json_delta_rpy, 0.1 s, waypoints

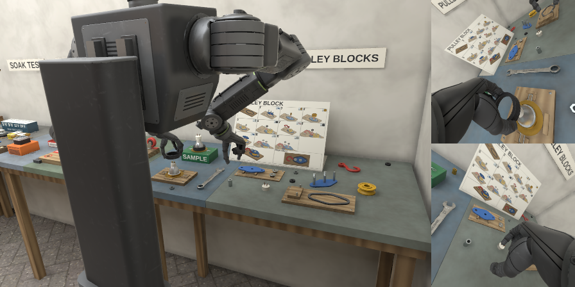R 424 22 139, 0 0 -100, 95 -31 0, 25, tips 12 14 104, 13 65 105, 5 37 62, -8 34 55, -18 32 50. L 430 321 104, 0 0 -100, -87 50 0, 54, tips 13 -11 104, 17 -77 106, 3 -77 105, -10 -73 103, -23 -73 92. Base. Camera -450 -509 543, 78 54 -32, 55 -83 -5

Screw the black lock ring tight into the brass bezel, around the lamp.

{"right": {"position": {"x": 0.1, "y": -0.5, "z": -0.2}, "rotation": {"roll": 0.1, "pitch": 0.1, "yaw": 0.6}, "thumb": {"thumb_x": 0.1, "thumb_y": 0.1, "thumb_z": 0.0}, "index": {"index_x": 0.0, "index_y": -0.3, "index_z": 0.0}, "middle": {"middle_x": 0.0, "middle_y": -0.3, "middle_z": 0.1}, "ring": {"ring_x": 0.0, "ring_y": -0.8, "ring_z": -0.5}, "little": {"little_x": 0.5, "little_y": 0.0, "little_z": -1.7}}, "left": {"position": {"x": -8.3, "y": -5.5, "z": -20.0}, "rotation": {"roll": -0.2, "pitch": -0.4, "yaw": -0.3}, "grip": 0.49, "thumb": {"thumb_x": 0.7, "thumb_y": -18.2, "thumb_z": -3.0}, "index": {"index_x": 0.1, "index_y": 7.2, "index_z": 0.1}, "middle": {"middle_x": 0.3, "middle_y": 13.5, "middle_z": -1.8}, "ring": {"ring_x": 0.0, "ring_y": 0.2, "ring_z": 0.0}, "little": {"little_x": -0.3, "little_y": -1.2, "little_z": -0.7}}, "base": {"forward": 0.2, "left": -0.1, "turn_left": 0.0}}
